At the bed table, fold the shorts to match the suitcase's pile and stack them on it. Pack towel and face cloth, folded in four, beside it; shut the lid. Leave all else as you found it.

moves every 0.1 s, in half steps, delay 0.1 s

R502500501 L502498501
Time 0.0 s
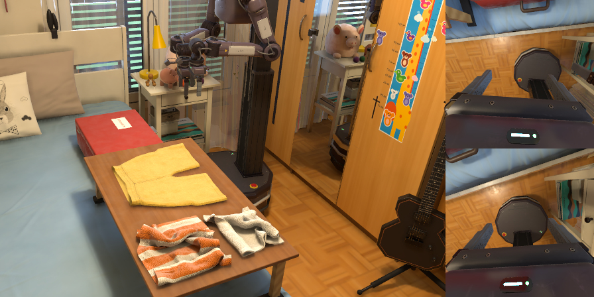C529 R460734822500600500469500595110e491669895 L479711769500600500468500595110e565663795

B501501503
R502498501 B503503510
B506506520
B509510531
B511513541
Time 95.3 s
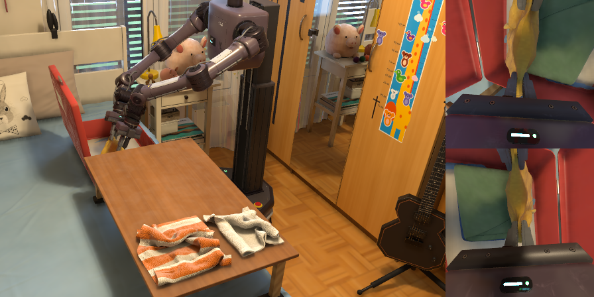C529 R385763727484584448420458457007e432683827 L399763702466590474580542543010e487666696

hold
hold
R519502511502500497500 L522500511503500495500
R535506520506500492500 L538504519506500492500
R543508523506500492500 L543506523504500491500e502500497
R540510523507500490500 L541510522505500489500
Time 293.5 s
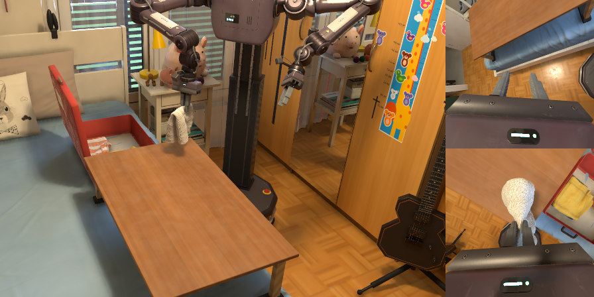C529 R470700687494599487410500543008e420612740 L570682677465576446483552584040e655587740

R438506549500516500500
R441506549502516501500
R443506550502516501500
R444506551500514500500
R445508554500514500500
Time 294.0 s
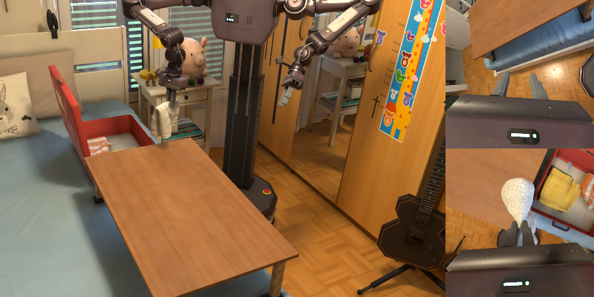C529 R454702700492599488417500556008e409612756 L570682677465576446483552584040e655587740

R446508555500516500500
R449508555500514500500
R449508555500514500500e482488563
R451510556500514500500e484484564
R451512559500512500500
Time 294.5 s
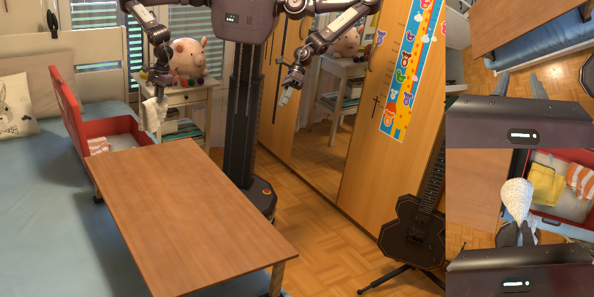C529 R439704714491599490425500566008e402610775 L570682677465576446483552584040e655587740

R451514559500512500500
R451516559500512500500
R453518560500514500500
R453518560500514500500
R454518561500512500500
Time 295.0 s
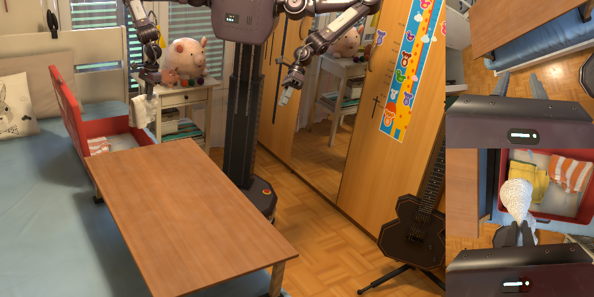C529 R426709730490599491433500574008e401607795 L570682677465576446483552584040e655588740

R456520559500512500500
R457520560500512500500
R457520560500514500500
R459522562499514502500
R460522560499512502500
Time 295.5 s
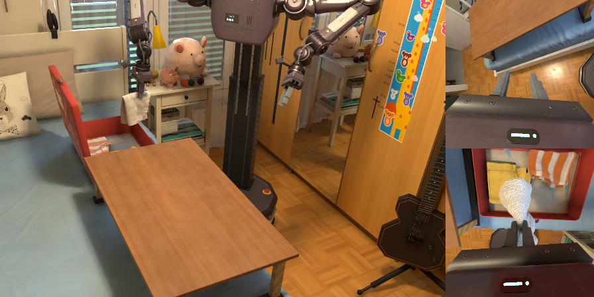C529 R414714747489599492442500582008e403603811 L570682677465576446483552584040e655588740

R460522560500508500500
R462524561500506500500
R463526559
R464528561500504500500
R464528561500504500500
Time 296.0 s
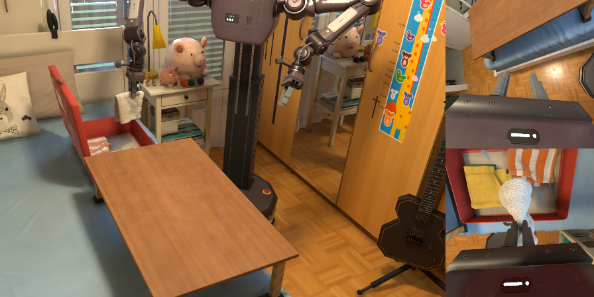C529 R403721763488599493448500585008e407598820 L570682677465576446483552584040e655588740

R463530559500504500500
R464530558500504500500
R466532559499506502500e503502510
R467532560
R471530555500504500500
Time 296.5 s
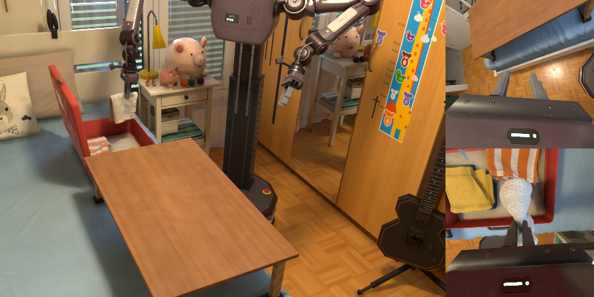C529 R393730779488599493451500587008e408597823 L570682677465576446483552584040e655588740

R483518537
hold
R502498501
hold
hold
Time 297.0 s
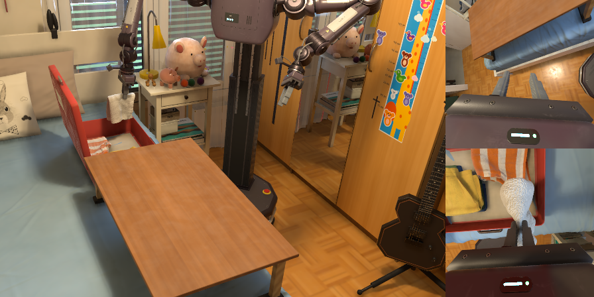C529 R389735787488599494452500588008e408598822 L570682677465576446483552584040e655588740

hold
hold
hold
hold
hold
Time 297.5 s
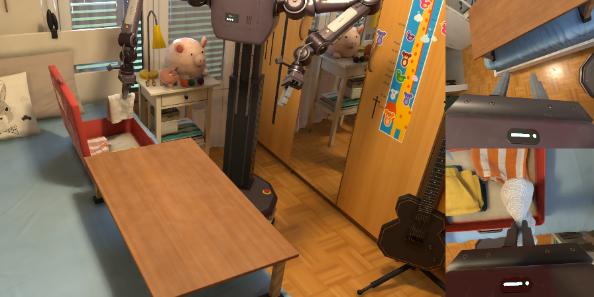C529 R389735787488599494452500588008e408598822 L570682677465576446483552584040e655588740

hold
hold
hold
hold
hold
